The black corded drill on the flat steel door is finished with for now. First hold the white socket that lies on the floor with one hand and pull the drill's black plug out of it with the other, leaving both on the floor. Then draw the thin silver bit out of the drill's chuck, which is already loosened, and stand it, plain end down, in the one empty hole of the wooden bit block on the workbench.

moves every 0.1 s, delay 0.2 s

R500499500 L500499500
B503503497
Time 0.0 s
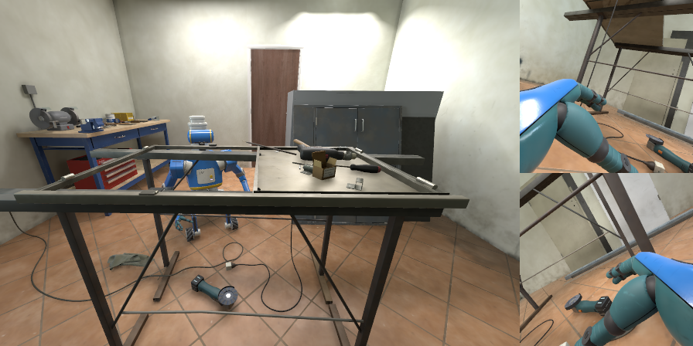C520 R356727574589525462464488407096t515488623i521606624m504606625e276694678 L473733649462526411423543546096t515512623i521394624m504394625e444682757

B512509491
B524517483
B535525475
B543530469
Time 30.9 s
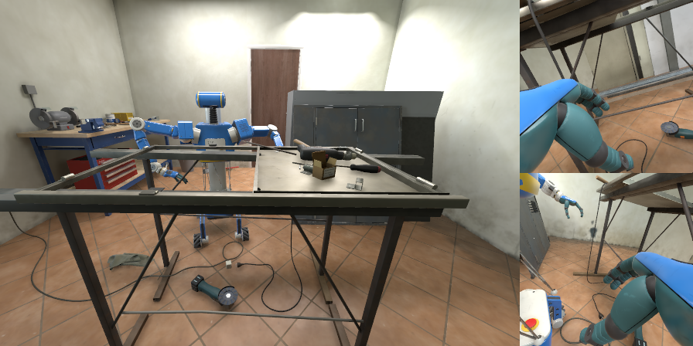C520 R351641594549581532580473446076t515501624i521592625m504592625e278538610 L529625597462585462476531592076t515499624i521408626m504408626e524559710

R500472500e501473503 L499472501e500474500
R500474500e501476502 L499474500e500477500
R500478501e500479501 L500478500e500480500
R499479501e500480500 L500479500e500481500
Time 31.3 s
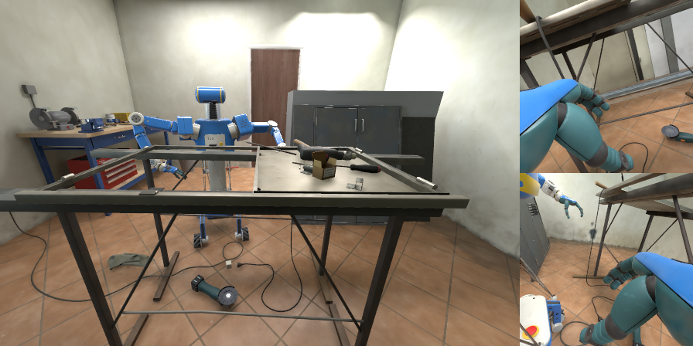C520 R351632594549581532580473446076t515501624i521592625m504592625e278528611 L529615597463585462476531592076t515499624i521408626m504408626e524549710

R499479500e500479500 L500478501e500480500
R500479500e500480499 L500478501e500480500
R500479500e500480499 L500478501e500479500
R500477500e500478500 L500478500e500478499
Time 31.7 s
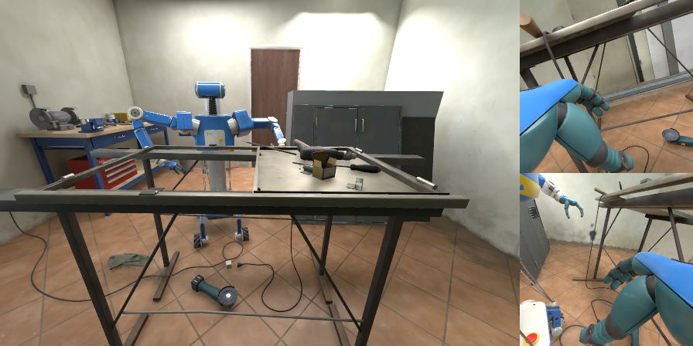C520 R351623594549581532580473446076t515501624i521592625m504592625e278519611 L529606597463585462476531592076t515499624i521408626m504408626e524540710

R499477500e500478500 L500478500e500479499
R500477501e500478500 L500477500e500479500
R500477501e500478500 L500476501e500478500
R500478500e500479500 L499477501e500478500
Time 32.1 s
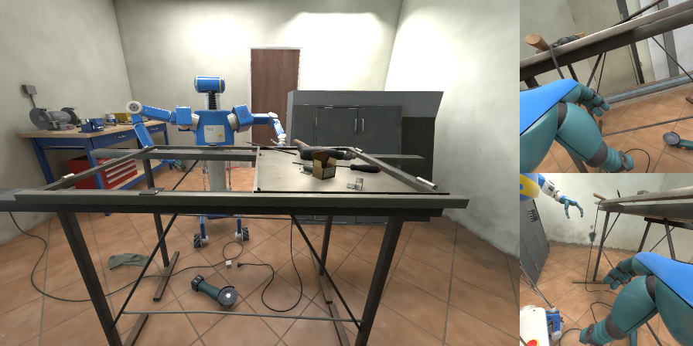C520 R351613594549581532580473446076t515501624i521592625m504592625e278510611 L530597597463585462476531592076t515499624i521408626m504408626e524531710

R499480500e500480500 L499479501e500480500
R500480500e500481500 L500480500e500481500
R500479500e500480500 L500480500e500481499
R500478501e500479500 L500478500e500480500
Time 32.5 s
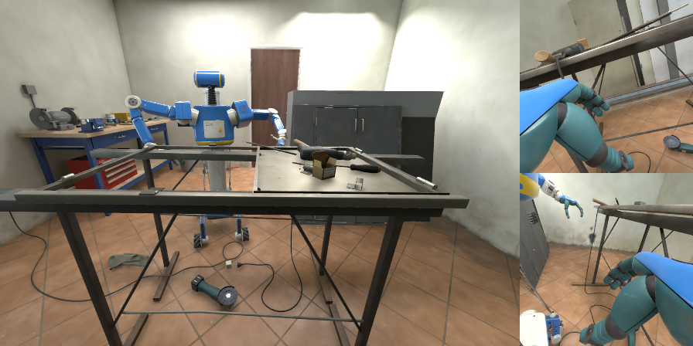C520 R351605594549581532580473446076t515501624i521592625m504592625e278501611 L529588597462585462476531592076t515499624i521408626m504408626e524522710

R500477501e500478500 L500477501e500478500
R500478501e500479500 L500477501e500478500
R499479500e500480500 L499478501e500479500
R499479500e500480500 L499479500e500480500
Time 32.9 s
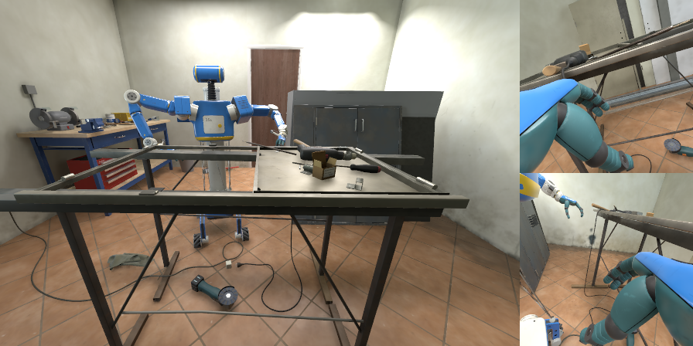C520 R351596594549581532580473446076t515501624i521592625m504592625e278492611 L530579597462585462476531592076t515499624i521408626m504408626e524513710

R500480500e500480500 L500480500e500481499
R500480501e500481500 L500480500e500482500
R500479501e500481500 L500479501e500481500
R500479501e500480500 L500479501e500480500
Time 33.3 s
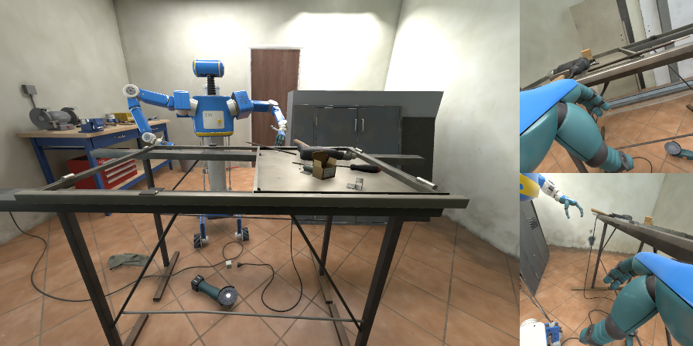C520 R351587594548582532580473446076t515501624i521592625m504592625e278483611 L529571597463585462476531592076t515499624i521408626m504408626e524505710

R500480500e500481500 L500480501e500480500
R500481500e500482500 L499481500e500482500
R499483500e500484499 L499483500e500484500
R499487501e499488497 L500487500e500487499
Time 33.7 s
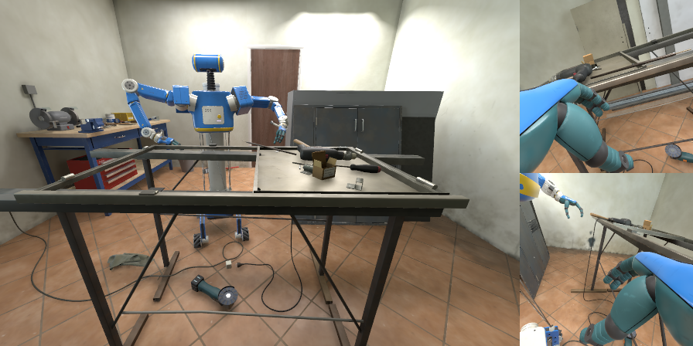C520 R351579594549581532580473446076t515501624i521592625m504592625e278475611 L530562597463585462476531592076t515499624i521408626m504408626e524496710

R500492501e499492497 L500491501
hold
hold
hold
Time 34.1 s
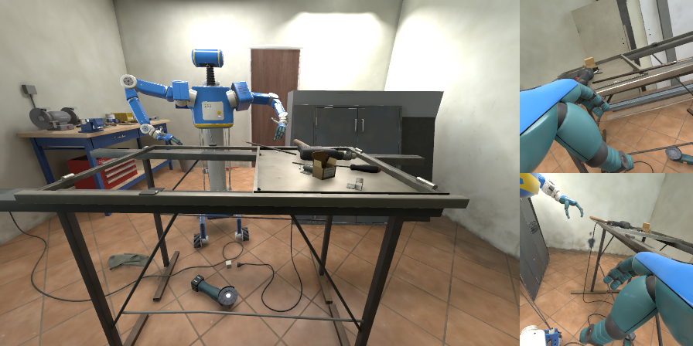C520 R351574594549581532580473446076t515501624i521592625m504592625e277470610 L529557597462585462476531592076t515499624i521408626m504408626e524491710

hold
hold
Lt500501500i499497500m500507498
Lt500506500i497493500m500527489
Lt500510499i496490499m501541471
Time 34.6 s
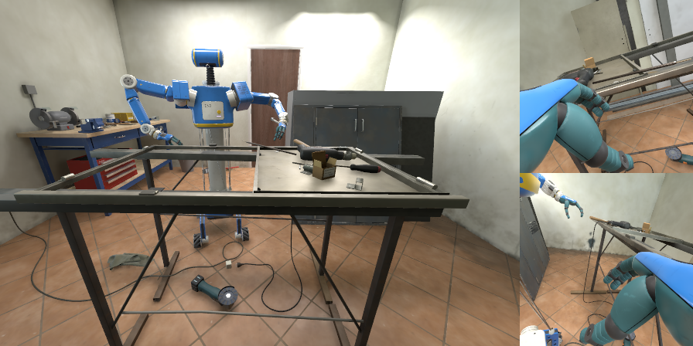C520 R351574594549581532580473446076t515501624i521592625m504592625e277470610 L529557597462585462476531592076t515499624i521408626m504408626e524491710

Lt500511499i495490498m502537460
Lt500508499m503520463
hold
hold
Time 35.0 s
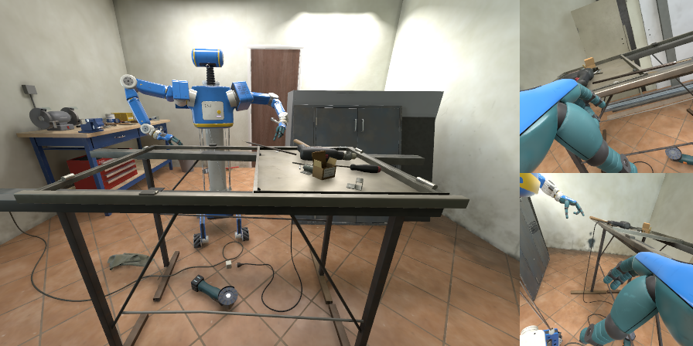C520 R351574594549581532580473446076t515501624i521592625m504592625e277470610 L529557597462585462476531592071t515510624i516396624m506453590e524491710

Lm500500497
hold
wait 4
L504490499t500498500i500504501
L508480497t500488502i500517499
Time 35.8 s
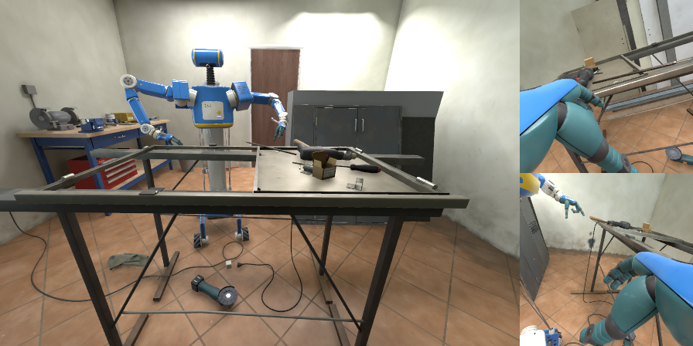C520 R351573594549581532580473446076t515501624i521592625m504592625e277470610 L529557597462585462476531592072t515512623i515394624m507456575e524491710

L512468495499499499500t500485501i500517498e499490501
L517460493t500487498i500514491e498495503
L524458491499499499500t500489492i501513484e502501497
L531463489500498499500t500488484i501511487e506501492
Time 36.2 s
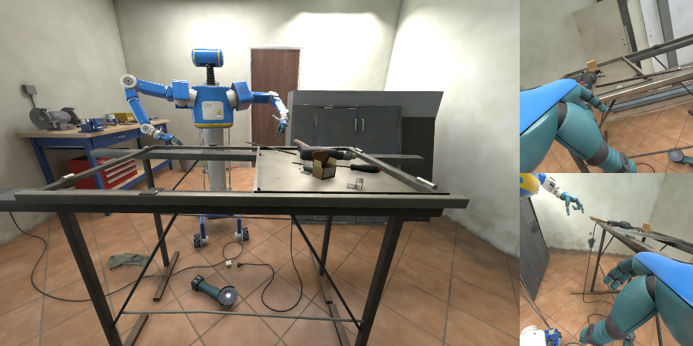C520 R351573594549581532580473446076t515501624i521592625m504592625e277470610 L533550596463585461476531592054t515502625i515410623m507456575e525487710

L538473485t500490485i501510492e512501483
R500499500 L543483483499499500500t501489490i501509498e515500477
L546490481499499500500t501489496i501512500e517503472
L547494482499499499500t501490498i501505500
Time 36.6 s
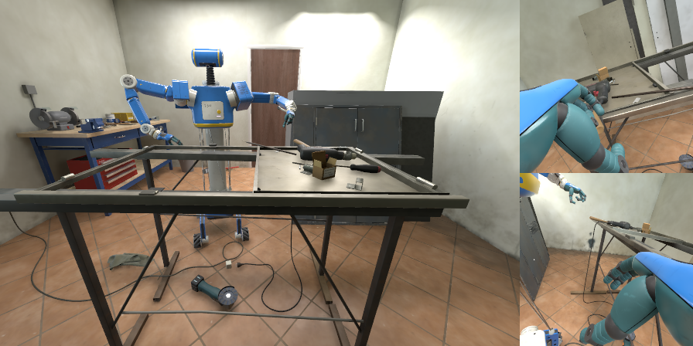C520 R351573594549581532580473446076t515501624i521592625m504592625e277470610 L545535591465585461474532591030t516486610i516425608m507456575e527487706

L543496483499499499500t501491499i501505500
L539496485t501494500e514496468
L534496487500498499500i500501500
L528496489t500501499i501505498m500500499
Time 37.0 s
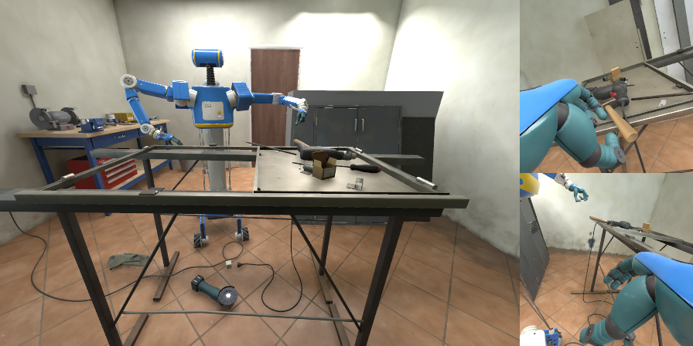C520 R351573594548581532580473446076t515501624i521592625m504592625e278470610 L565532583465584459474533591013t517474606i518435608m507456575e534489693

L521497492t499500500i500501500m499500500
L515496495t500499499i500503499m500500499
L508498498t501492497i501506497m500500497
Lt500499500i500501500m500501500
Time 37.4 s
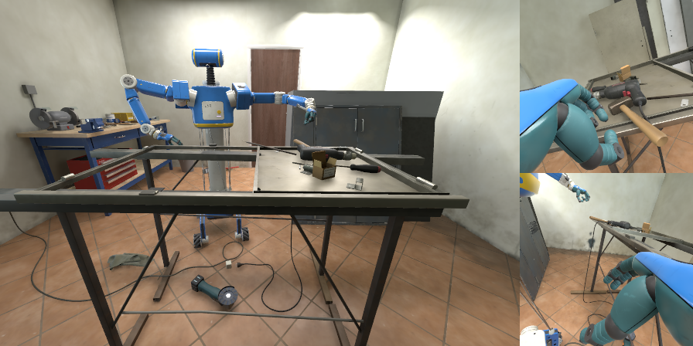C520 R351573594549581532580473446076t515501624i521592625m504592625e277470610 L578531578466585459473533590009t517471606i518439607m506456574e538488682

Lt500500501i499497501m500500501
Li499495502m500500502
hold
hold
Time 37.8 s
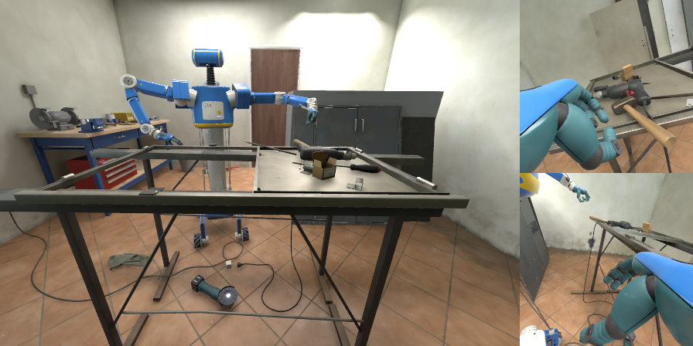C520 R351573594548581532580473446076t515501624i521592625m504592625e277470610 L580531577467585459473533590004t518468605i518440607m506457573e539488680

B501502498
B504508494
B508517489
B513527483
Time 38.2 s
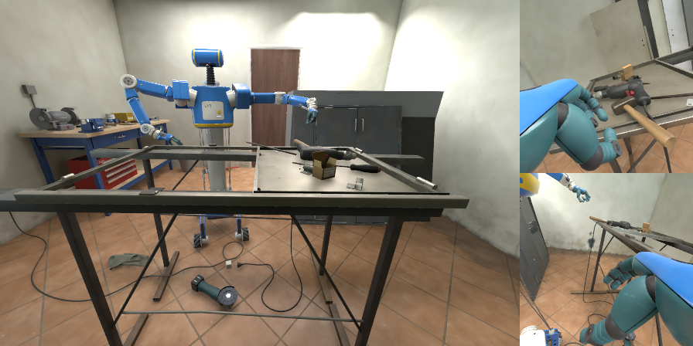C520 R351573594549581532580473446076t515501624i521592625m504592625e278470610 L580531576467585459473533590006t518468606i518437607m506456574e539488680

B517536478
B521543473
B524549468
B527554465
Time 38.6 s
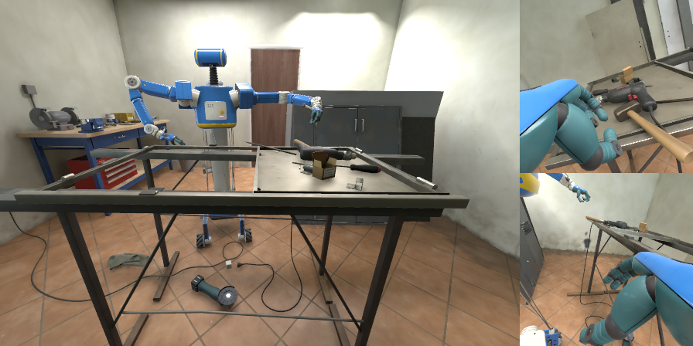C520 R358574594551581529577473442076t515501624i521592625m504592625e287470614 L585530566465585460477533591007t518468606i518437607m506456574e551488671

B529558462
B531559461
B532561460
B530560461
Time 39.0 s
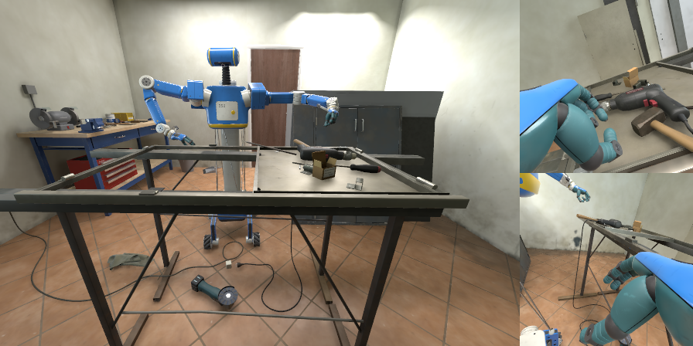C520 R377573593553582524571473435076t515501624i521592625m504592625e307470620 L601531541461585464487533593007t518468606i518437607m506456574e576488649

B529559461
L499497502499500500500 B528556463
B526552466
B523545471
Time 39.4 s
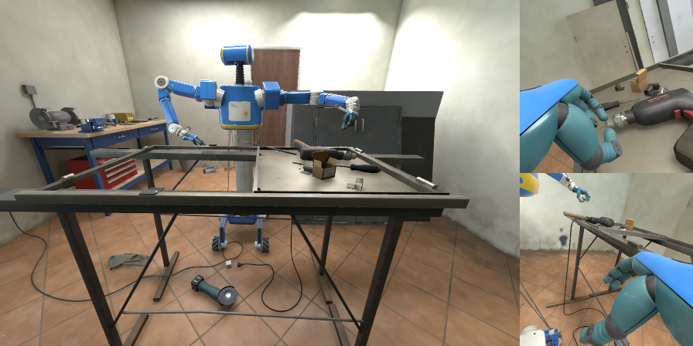C520 R398573589555582518563473427076t515501624i521592625m504592625e331470624 L614531511457585469498533594007t518468606i518437607m506456574e602488621

B519538475
B515530480
B510522486
B506512492
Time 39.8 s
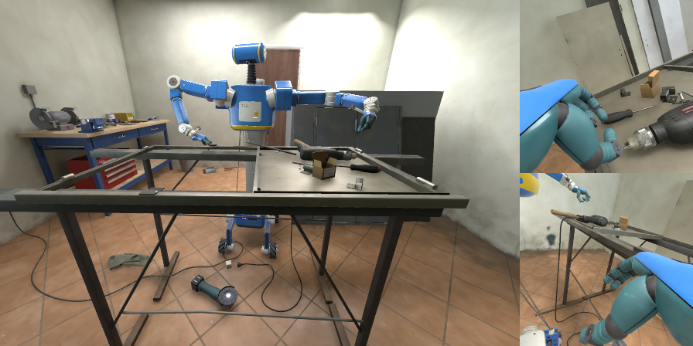C520 R413573584556582513556474421076t515501624i521592625m504592625e350470625 L622532486454584473506534594007t518468606i518437607m506456574e619488598

hold
hold
hold
hold
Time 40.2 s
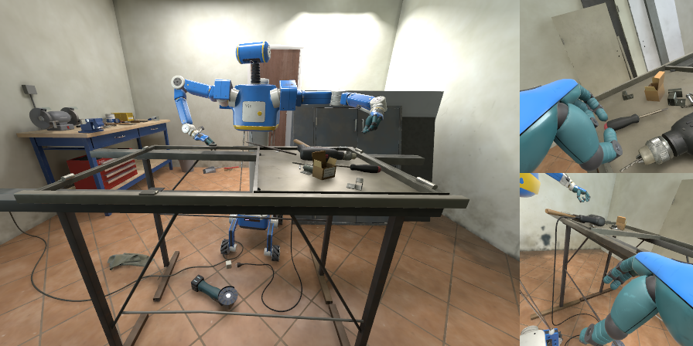C520 R418573582557582511553473420076t515501624i521592625m504592625e355470625 L623532479453584474509534594007t518468606i518437607m506456574e624488591

hold
hold
hold
hold
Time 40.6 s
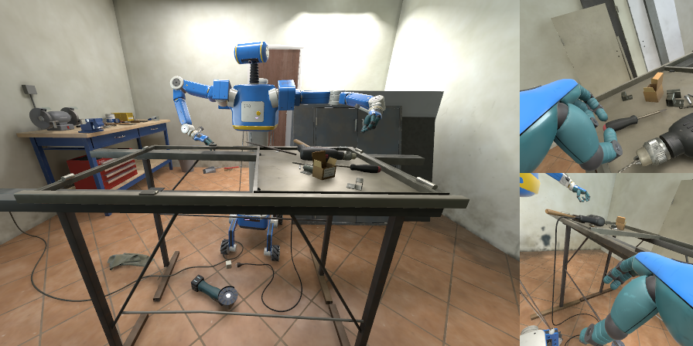C520 R417574582557581511553473420076t515501624i521592625m504592625e355470625 L622531479453585474509534594007t518468606i518437607m506456574e624488591

hold
L499507499
L500518497
L502529494500499500500
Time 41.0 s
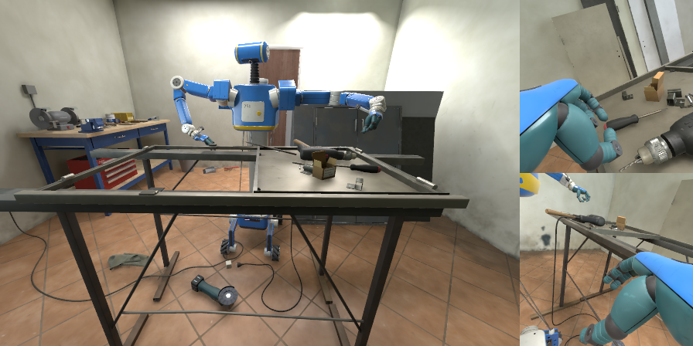C520 R417573582557582511553473420076t515501624i521592625m504592625e355470625 L622531479453584474509534594007t518468606i518437607m506456574e624488590

L503536492
L502538492
L501534493
L499529495
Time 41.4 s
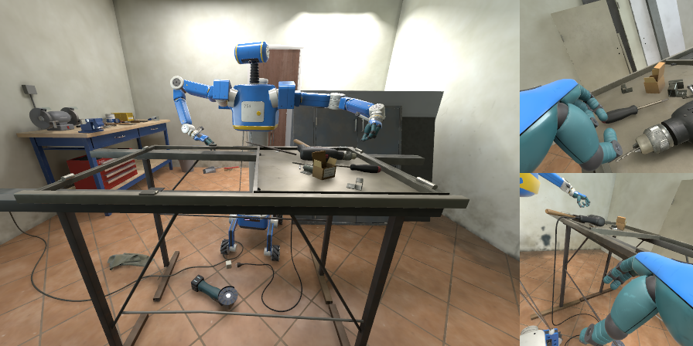C520 R417573582557581511553473420076t515501624i521592625m504592625e355470625 L623543476453584474508534594007t518468606i518437607m506456574e623496587

L498523496500499500500
L497519498
L496514499
L495510499
